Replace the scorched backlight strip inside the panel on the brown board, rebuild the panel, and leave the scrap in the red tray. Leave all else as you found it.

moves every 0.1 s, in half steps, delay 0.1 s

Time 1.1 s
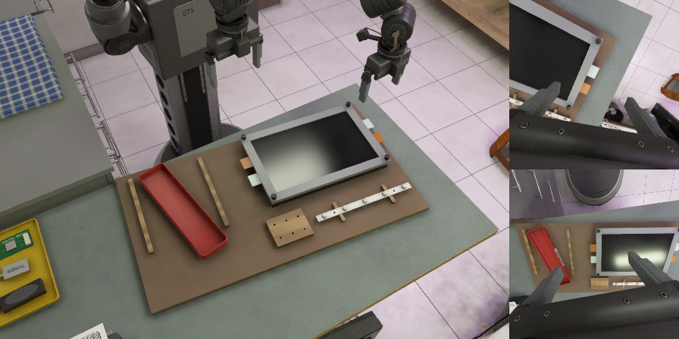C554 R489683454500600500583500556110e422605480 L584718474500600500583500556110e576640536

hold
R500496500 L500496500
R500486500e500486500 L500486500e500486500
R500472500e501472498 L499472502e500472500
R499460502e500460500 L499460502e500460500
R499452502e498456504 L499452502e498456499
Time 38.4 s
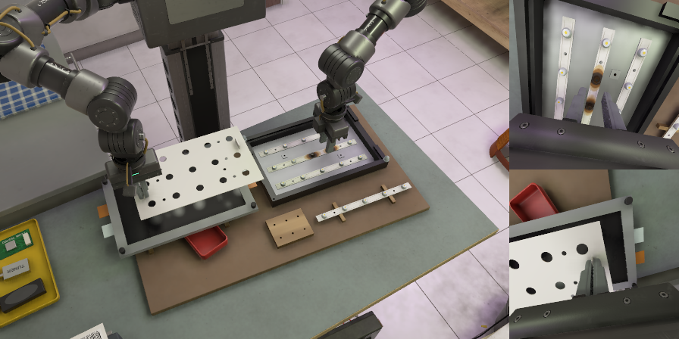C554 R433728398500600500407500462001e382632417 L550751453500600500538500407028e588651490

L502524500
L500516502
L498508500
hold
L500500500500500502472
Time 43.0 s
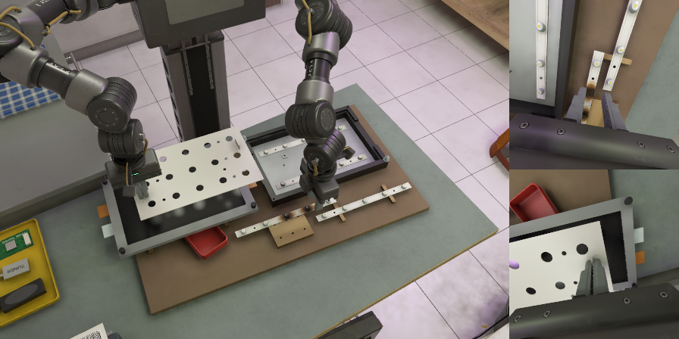C554 R433728398500600500407500462001e382632417 L541745404500600500537500407028e540657464

L599500524
L597498523
L597498523
L594500521
L588500519
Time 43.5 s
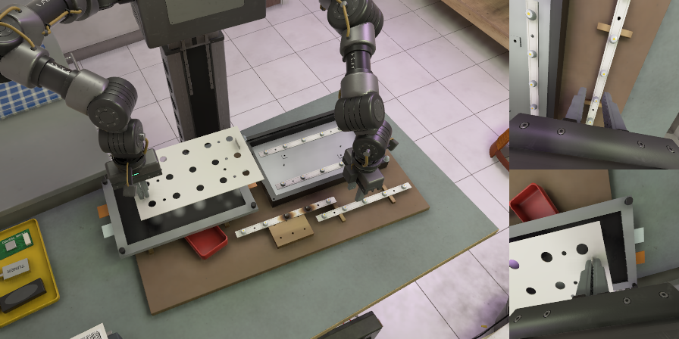C554 R434728398500600499407500462001e382632417 L570745410500600500537500407028e560655470

L572504518
L551508512
L529510506
L512504502
hold
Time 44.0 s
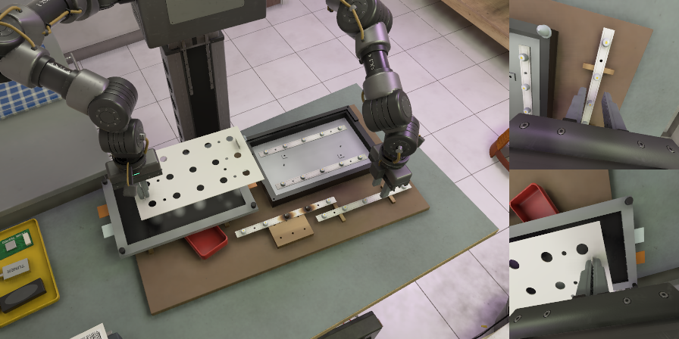C554 R434728398500600500407500462001e382632417 L582747413499600500537500407028e563658472

hold
L500514500
L500528500
L500536500
L500530498
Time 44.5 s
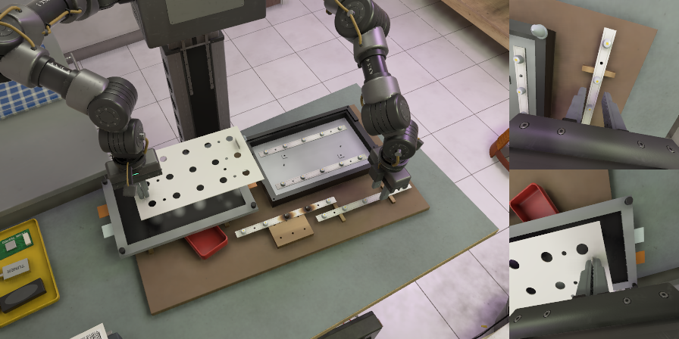C554 R434728398500600499407500462001e382632417 L582750413500600500538500407028e563660472

L500526502
L500516500
hold
L500502500
hold
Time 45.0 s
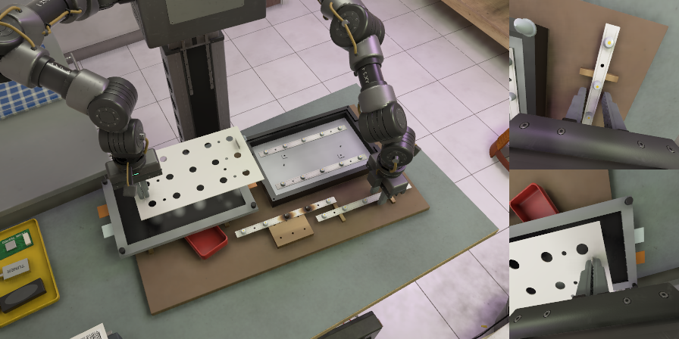C554 R434728398500600500407500462001e382632417 L582755413500600500538500407028e561665471

L500500500500500498472
hold
hold
hold
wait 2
L500492500
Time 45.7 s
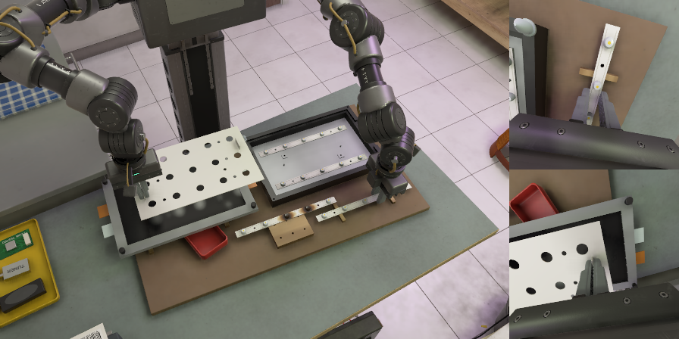C554 R434728398500600500407500462001e382632417 L582755413500600500538500407017e560665471

L500476500
L500458502
L500440502
L491434515
L473440535
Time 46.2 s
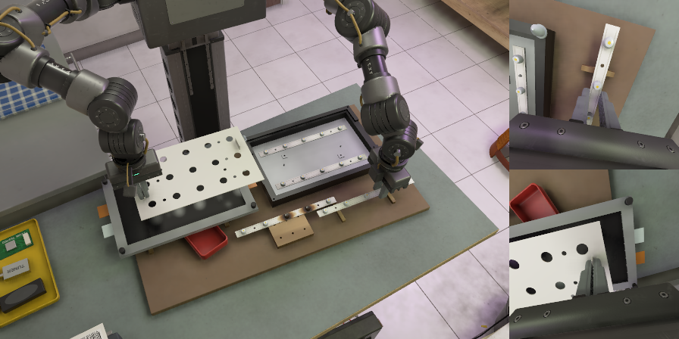C554 R434728398500600500407500462001e382632417 L582747413501600500538500407017e563658472

L458456555
L447476571
L440492578
L437500579
L437502579502500502500
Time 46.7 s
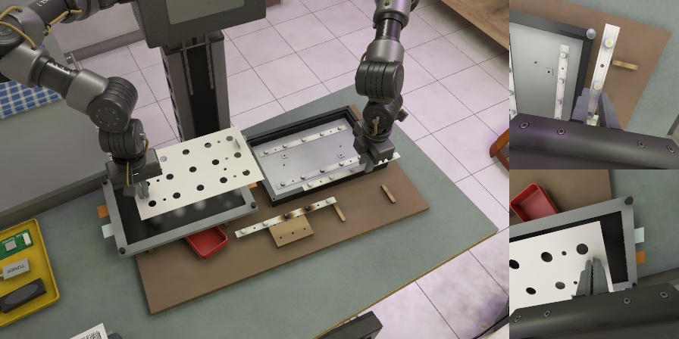C554 R434728398500600500407500462001e382632417 L571738428501600500537499407017e581645484

L437502581
L439506582
L439514580
L451532562
L473554535
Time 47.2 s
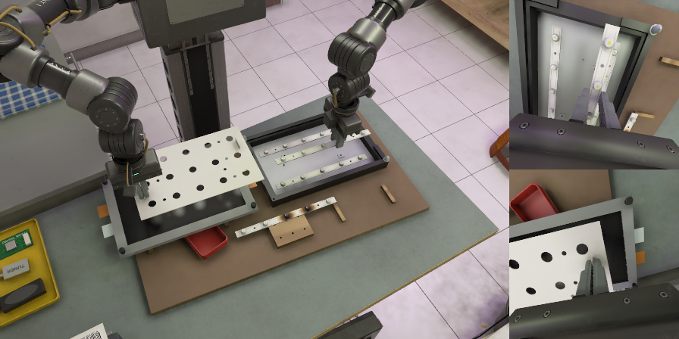C554 R434728398500600500407500462001e382632417 L554739449501600499537499407017e590646492

L489564514
L497554504
L500534500
L500514502
L500502502
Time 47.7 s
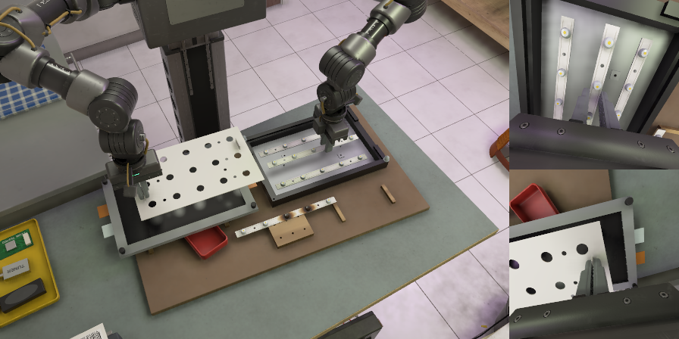C554 R434728398500600500407500462001e382632417 L551752453500600500538500407017e589655490

hold
hold
L500512500
L500522500
L500522502e497512495
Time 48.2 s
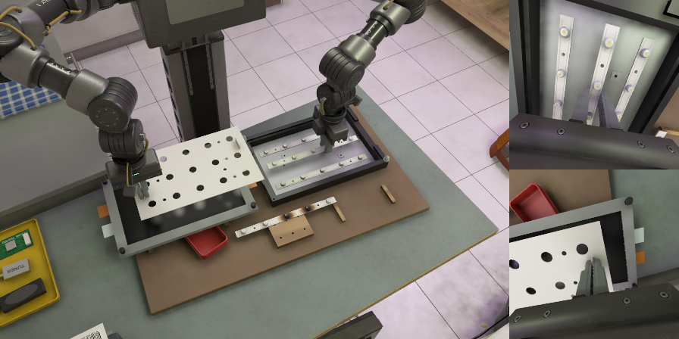C554 R434728398500600500407500462001e382632417 L551753453500600500538500407017e589656490

L500516500e496504497
L500508500
L500502500
hold
hold
L500500500500500500510
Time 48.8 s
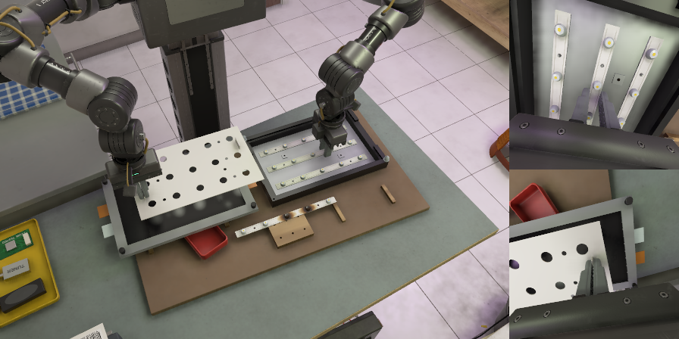C554 R434728398500600499407500462001e382632417 L551757453500600500537500407017e589658490

L500500500500500500508
hold
hold
R511500504 L500488502
R530502512 L500464502
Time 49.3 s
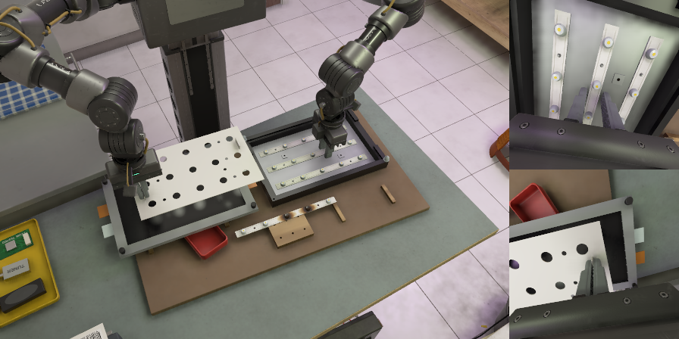C554 R434728398500600500407500462001e382632417 L550756453500600500537500407025e589657490

R549506520 L508438500
R566508527 L523420496
R579510532 L550432494
R591510536e585504492 L582464490
R600512540e593502496 L603490486
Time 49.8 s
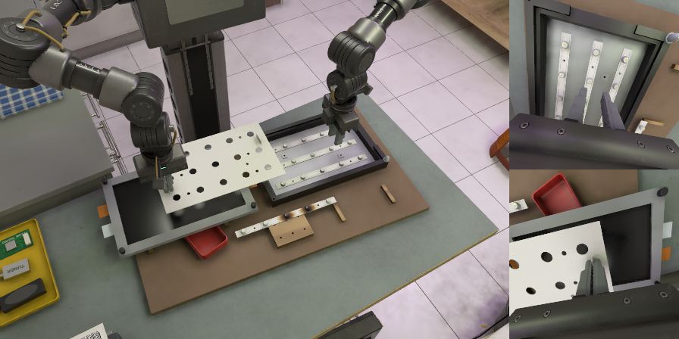C554 R450730404500600499407500462001e394633414 L558741452500600500537500407025e592648494

R602512541 L609500485
R602512541 L611500485
R600512540 L607498485e513492519
R600512542 L603498484
R600514542 L599500485
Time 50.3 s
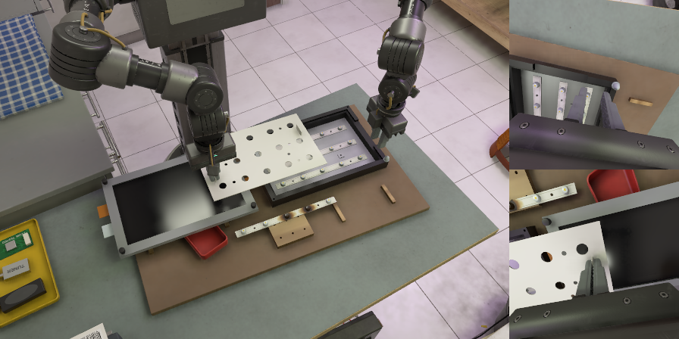C554 R480734416500600500407499462001e425637416 L590740448500600500537500407025e599646503

R602514541 L584500488
R602512541 L563500492
R600514542e598518542 L540500496
R596518539e593518547
R579532534500500498500
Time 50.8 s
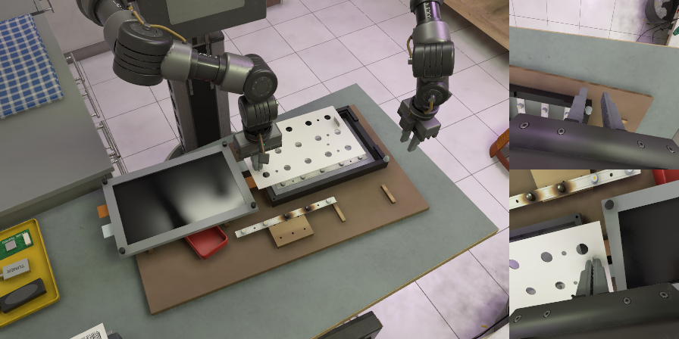C554 R505737426499600500407499462001e447641423 L605740446500600500537500407025e599647502

R547556520
R521566506
R504560501
R498548500
R498532500
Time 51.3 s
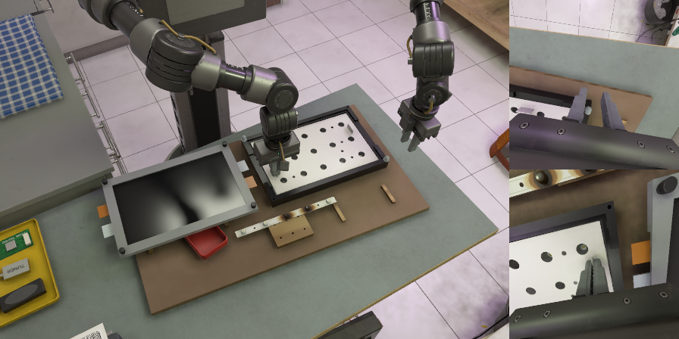C554 R514752430500600500407500462001e460652430 L604740446500600500537500407025e599647502

R500518500
hold
R498502500 L500500500
hold
hold
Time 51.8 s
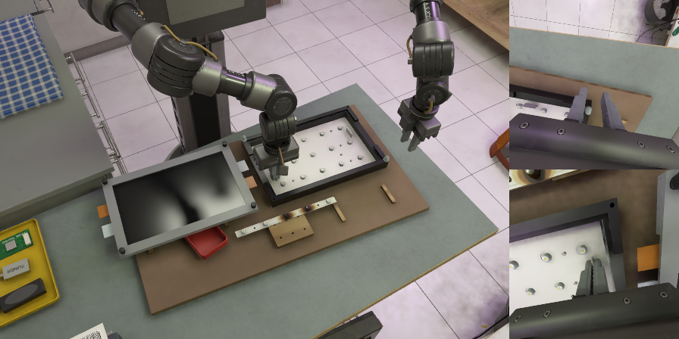C554 R514755430500600500407500462001e460656430 L604740446500600500537500407025e599647502

hold
R500500500500502500512
hold
R500500500500500500500
hold
R500486500 L496500499
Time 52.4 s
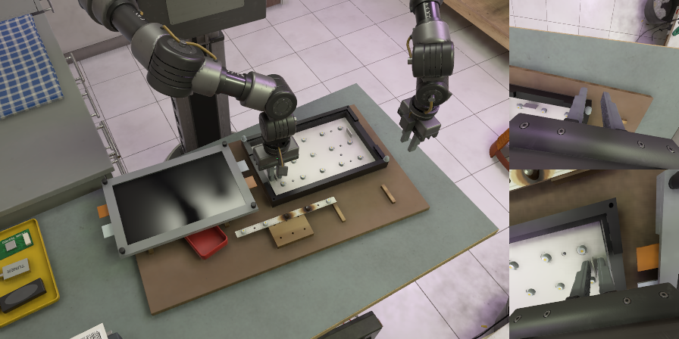C554 R514755430500600500407500463013e460656430 L604740446500600500537500407025e599647502

R500462500 L487504495
R492440509500500500512 L477504491
R481432523 L470502488
R465444544 L462500484
R448472569e471472484 L456500483
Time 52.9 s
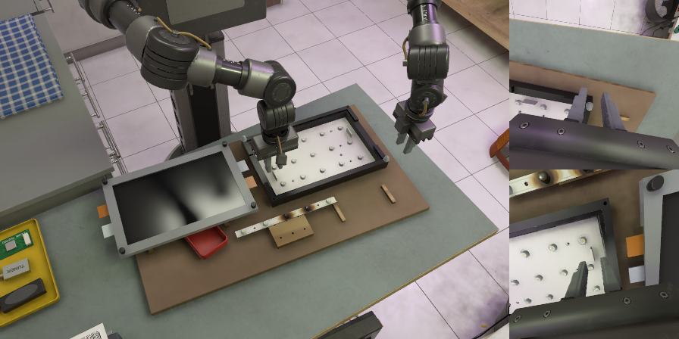C554 R512745432500600500407500463025e457648429 L600741444500600500538500407025e598648500

R436494585e473486484 L458506484
R435500589 L466516485
R441508582 L479524492
R450522570 L492528498
R466532546 L498524500
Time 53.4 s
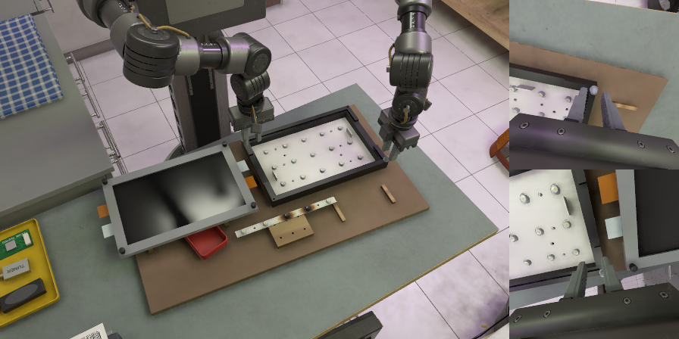C554 R495742455501600500407500463025e450646425 L591745440500600500537500407025e594651496

R484536521 L500518500
R495528505 L500512500
R498514500
hold
hold
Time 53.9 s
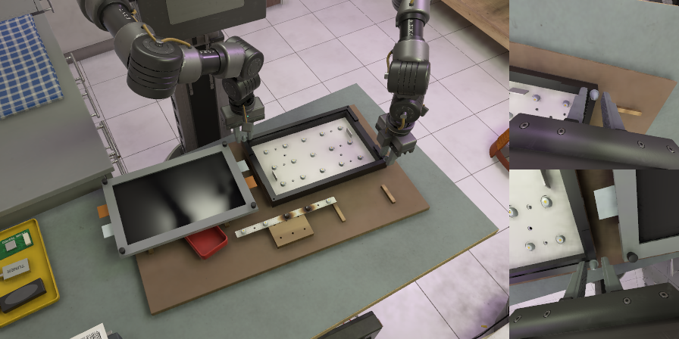C554 R492748459500600500407500463025e451651425 L591749440500600500537500407025e594653495

R500500502500500500475 L500498500500500500475
hold
R500500500
hold
hold
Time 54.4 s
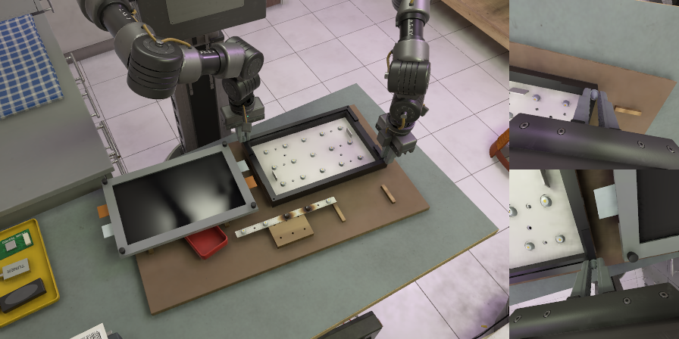C554 R492749459500600500407500463011e451651425 L591748440500600500537500407011e594653495

hold
R500496500 L500498500
R502482498 L496482501
R511468496 L487468504
R539470487 L461470513
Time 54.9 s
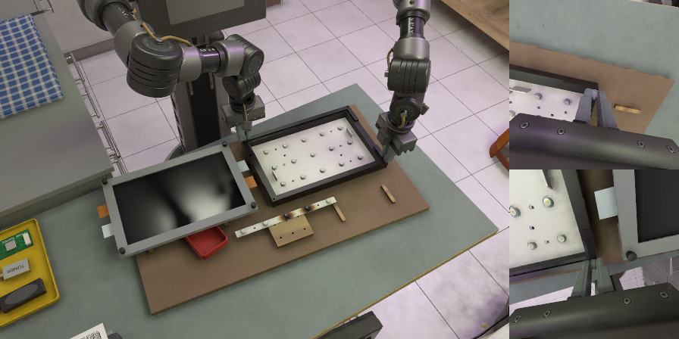C554 R493745458500600500407500463011e451648425 L590745440500600500538500407010e594650496

R569482479 L430482525e506482509
R591492471 L410492531e503488505
R598500468 L404502532e493496493
R591510471 L409512529
R574522476 L424522526
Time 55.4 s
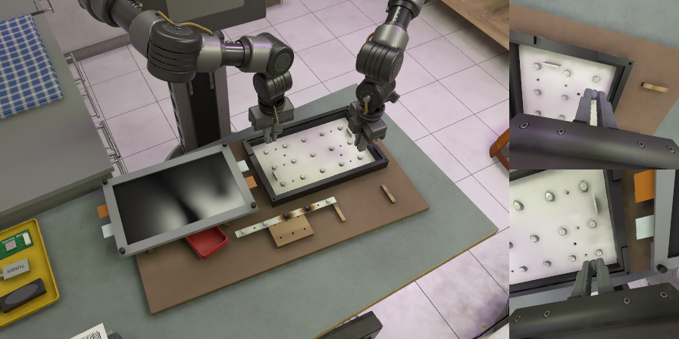C554 R515743452499600501407500463011e463648434 L568744448501600500538500407010e594648496

R544534484 L454532515
R518538493 L483536505
R502528498 L496526501
hold
hold
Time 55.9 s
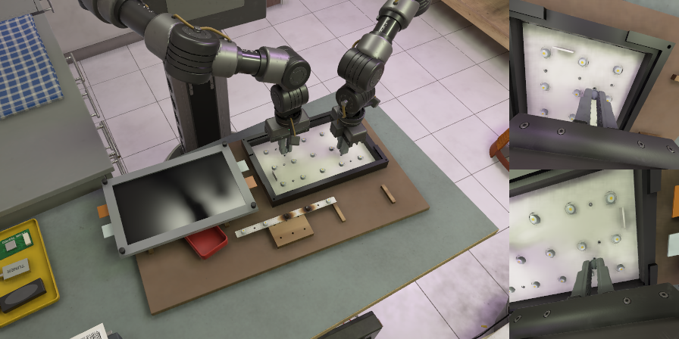C554 R521750449500600500407500463011e468654437 L562750450500600500537500407010e593653494

hold
L500500500
hold
hold
L500500498
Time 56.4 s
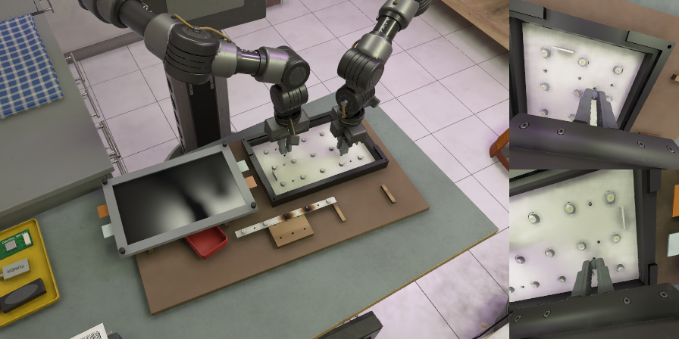C554 R521750449500600500407500463011e468654437 L562750450500600500537500407010e593653494

hold
hold
hold
R500506500 L500508502
R500514500 L500514502
R500518502 L500518500
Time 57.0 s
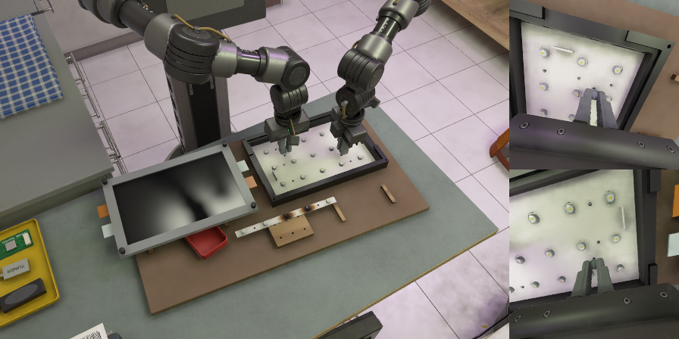C554 R521751449500600500407500463011e468655437 L562751450500600500537500407010e592655494

R500516500 L500516500
R500516500 L500516500
R500518500 L500520500
R500520500 L500522500
R500522500 L500524500
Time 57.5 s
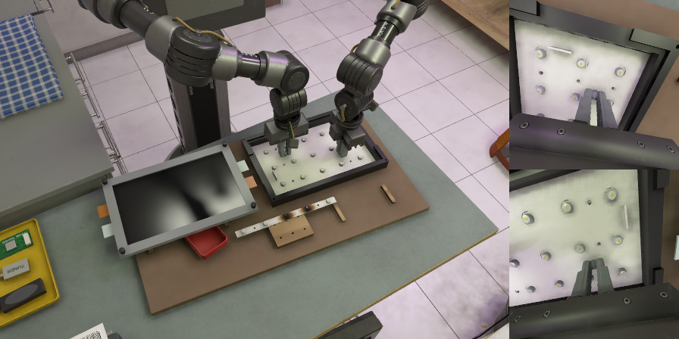C554 R521754450500600499407500463011e468656438 L561754450501600500538500407010e592656493

R500518500
hold
R500508500 L500512500
R500504500 L500506500
R500498500 L500502500
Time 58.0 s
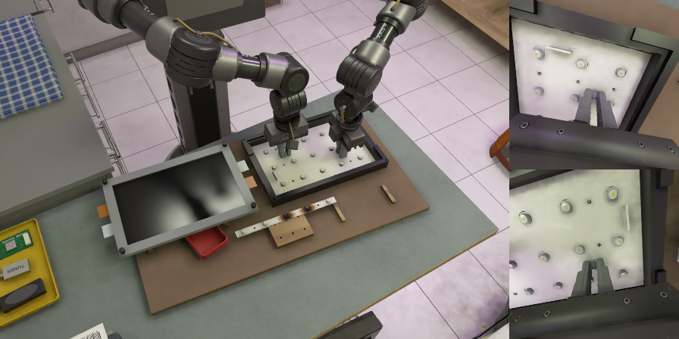C554 R521755450500600500407500463011e468657438 L561755450501600500537500407011e592657493

R500494500 L500498500
hold
hold
R500496500
R500498500500500500514 L500500500500500500514
hold
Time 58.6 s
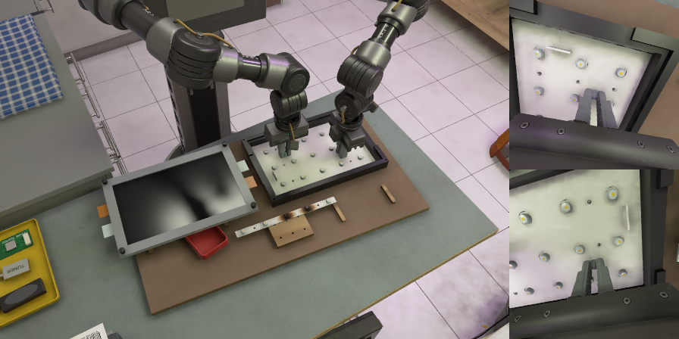C554 R521755449500600500407500463011e468657438 L561755450500600500537500407010e592657493

hold
hold
hold
hold
R500496500 L500498500
R500476500e500474500 L500488500
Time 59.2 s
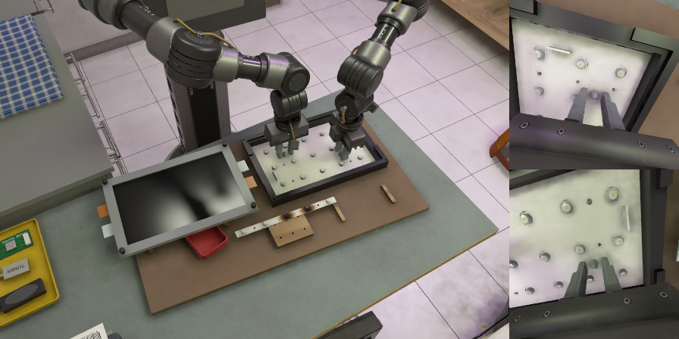C554 R521755449500600500407500463025e468657438 L562755450500600500537500407024e592657493

R498454500 L500476500
R485436493500506500500 L498466502
R469434484500514500500 L498458502
R443456468500526500500 L492450498
R425484459500534500500 L480452496500500500500e495464497
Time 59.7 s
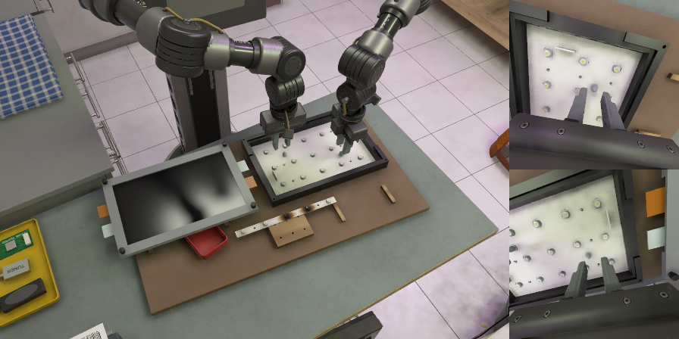C554 R517741447500600500405500470025e464647434 L561747450500600500537500407024e593652494

R414498452502536500500 L461466490e485474485
R414500452502536500500 L445482489e473488472
R412500452500536500500 L439494490e466494467
R414500452500536502500 L439498488e466500467
R414500452500536502500 L439500490e462502466
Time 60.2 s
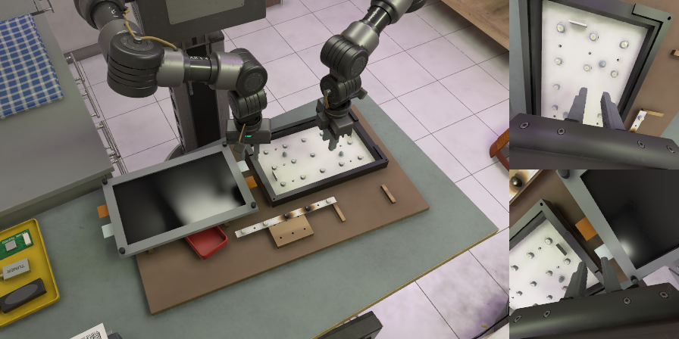C554 R494740434501600500400501503025e443646421 L549740447500600500537500407024e588647489

R416500453500536500528 L437500490500500500528e460496466
R415502455500536500500 L437500490e454496464
R413500454502536500500 L437500488e454494466
R414500452502538502500 L437500488e455502469
R416500453500538502500 L439500488e457504471
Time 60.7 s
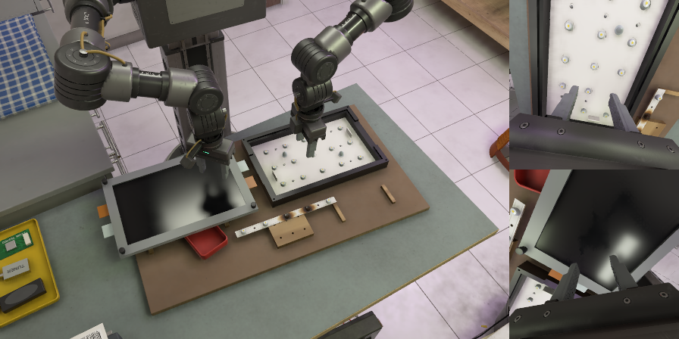C554 R471740422500600500407500536053e419647413 L532740444500600500537500407052e576646480

R416500453500536500500 L439500490
R416500453500536500500 L439500490
R415500455500536500500 L437500488e448496473
R413500454500536500500 L439500488e442484474
R414498452500536502500 L439498488e442486476
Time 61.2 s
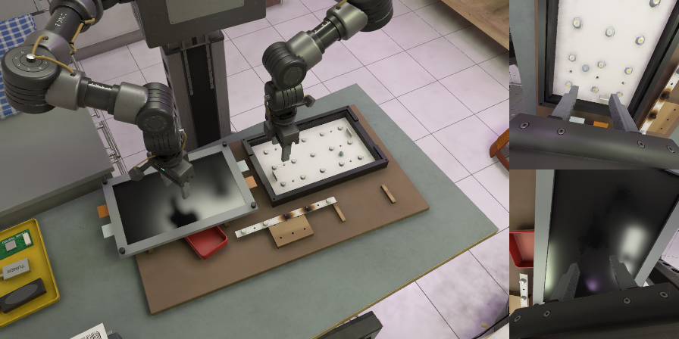C554 R446740407501600500427500568053e390647412 L514740440500600500537500407052e560646471

R416498453500536502500 L439498490e445498479
R416500453500536500500 L439500490e447500481
R416500453500536500500 L441500488
R416500453500536500500 L443502489
R417500455500534502500e447498518 L449506492
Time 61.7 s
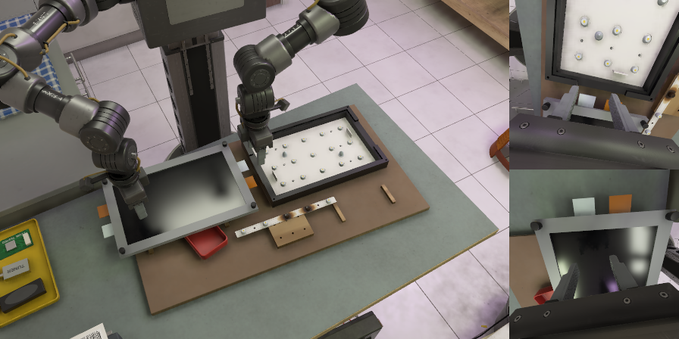C554 R425740396500600501451500587053e375648416 L499740438500600500537500407052e548645467

R421506458500520502500e458498516 L462514495
R429510459 L476522495
R454524475498502500500 L490524498
R480532488 L496522499
R495524497
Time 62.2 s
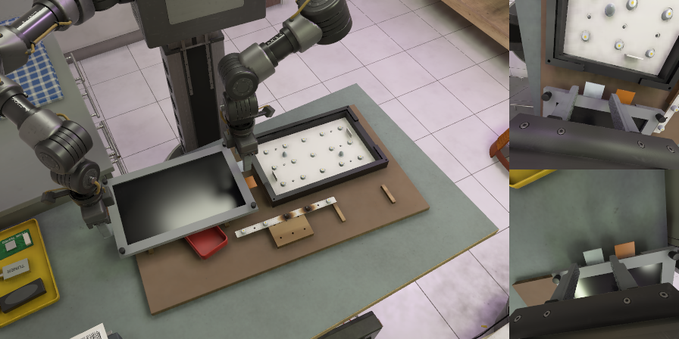C554 R408745386501600500463500593053e363651420 L492746436500600500537500407052e539650464

L502504500
hold
hold
hold
hold
R500512500 L500512500
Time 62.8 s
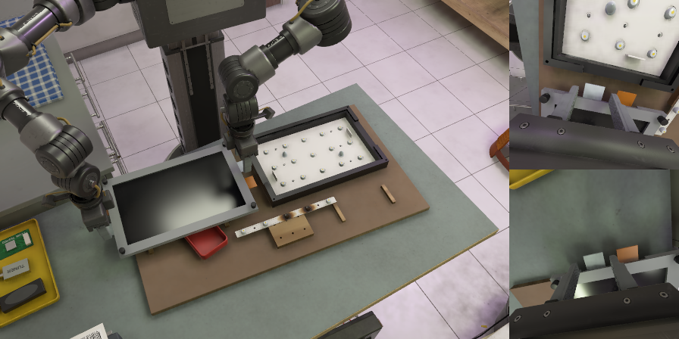C554 R407746386500600500463500593053e363651420 L492746436500600500537500407052e539650464

R500524502 L500524500
R500528502 L500528502
R500524500 L500524502
R500514500 L500514500
L500504500
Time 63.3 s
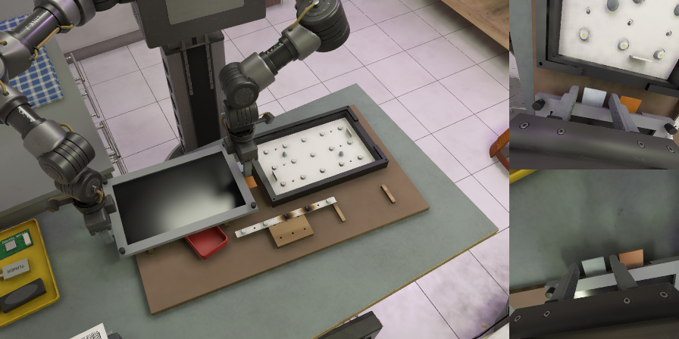C554 R407752386500600500463500593053e364655419 L492752436500600500537500407052e539655464

hold
R500500500500498500460 L500500502500500500460
R500500500500500500460 L500500500500500500460
R500500500500500500460 L500500500500500500460
R500500502500500500460 L500500500500500500460
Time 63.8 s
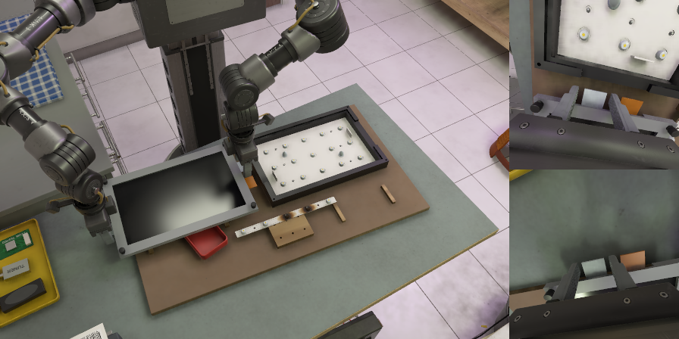C554 R407752386500600500463500593043e364655419 L492752436500600500537500407050e539655464

R500500502500500500490 L500498500500500500464
R500500502500500500490
R500498500500500502490
R502498500
hold
R502496500 L502496500
R502494500 L500494500
R502486500 L500486500
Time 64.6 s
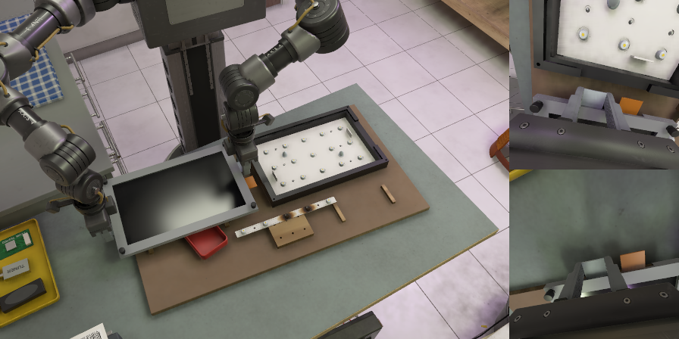C554 R407752386500600500463500593035e364655419 L492752436500600500537500407035e539655464

R500480500 L500480500
R500476502500500500500 L500476500
R500476502 L500476502
R502482502 L500482502
hold
